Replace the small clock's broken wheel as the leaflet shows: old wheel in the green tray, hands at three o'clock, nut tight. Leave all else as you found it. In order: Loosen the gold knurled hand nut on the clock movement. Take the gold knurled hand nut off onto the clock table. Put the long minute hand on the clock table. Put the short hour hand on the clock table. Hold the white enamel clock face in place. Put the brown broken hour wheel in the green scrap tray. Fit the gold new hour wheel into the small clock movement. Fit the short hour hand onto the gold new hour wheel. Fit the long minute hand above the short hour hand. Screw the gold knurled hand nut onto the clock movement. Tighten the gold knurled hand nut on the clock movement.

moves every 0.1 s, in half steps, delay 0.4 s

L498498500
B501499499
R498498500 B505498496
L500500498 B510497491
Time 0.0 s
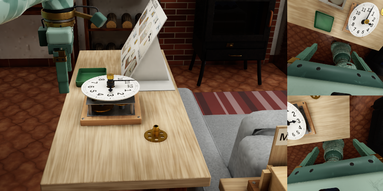C527 R458578421500600500515500401110e441524351 L440562510500600499516499401110e394525563

B514495488
B517493485
B519492484
B519493484
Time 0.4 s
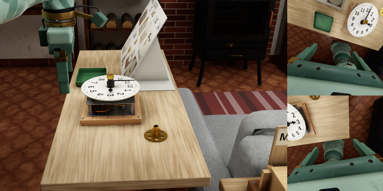C527 R459578420501600500514500401110e442524350 L442562509500600499515499401110e396525562

B517494485
B514494488
B510496492
B505498496
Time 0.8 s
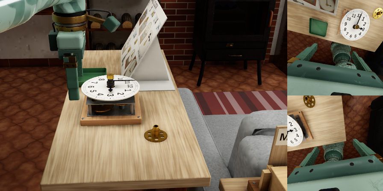C527 R467578412500600500510500400110e445524344 L453562502500600499510499401110e409525558

hold
hold
hold
hold
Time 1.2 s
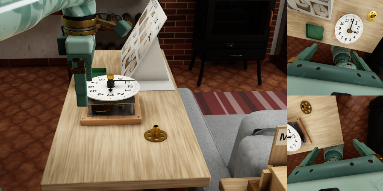C527 R472578407500600500506500400110e448524339 L461562497499600500507500400110e419525554

hold
L504504496502502500500
L516516490504506500500e522512490
L528530480504512500500e540530484
L538544470504516500500e554544476
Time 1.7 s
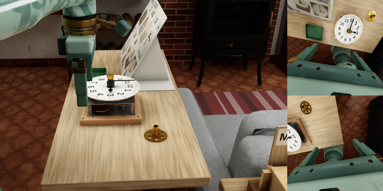C527 R471578407500600500506500400110e448524339 L461562497500600499507499400110e420525554

Re500500502 L542554460504518498500e560556468
L540562454502518498500e560570466
L536564452498518500500e554576464
L528562454496514500500e542574468
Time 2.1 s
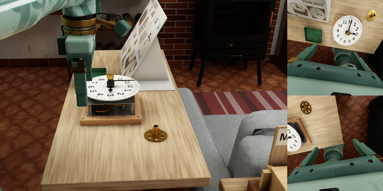C527 R471578407500600500506500400110e448524339 L466567494500600502500502400110e425528551

L520554460496510500500e530566474
L514538470496508500500e520550480
L506518484
hold
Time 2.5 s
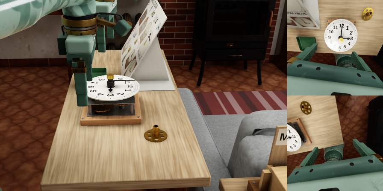C527 R471578407500600500506500400110e448523339 L474580484500600502487502401110e438542544

hold
hold
E501500
E514495
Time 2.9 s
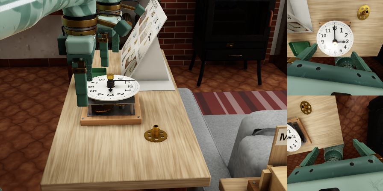C527 R471578407500600500506500400110e448523339 L477587479499600500483500402110e443552539

E540486
E569475
E586469
E583471
E558479
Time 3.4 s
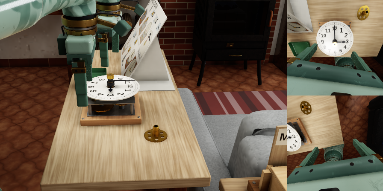C527 R471578407500600500506500400110e448523339 L477587479500600500483500402110e443552539

hold
hold
hold
hold
